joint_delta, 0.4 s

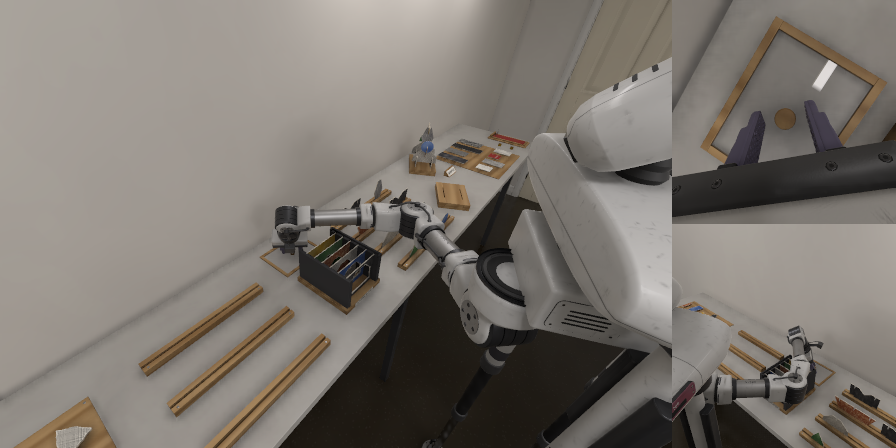R joints 69 83 -91 88 -123 89 91, 786 -325 21, 14 -42 -90, -94 -33 0, 46. Torso joints 637. Base. Camera 444 440 753, 19 -78 -60, -96 -26 3

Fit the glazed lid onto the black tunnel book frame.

R500500500500500500500454 B500500500
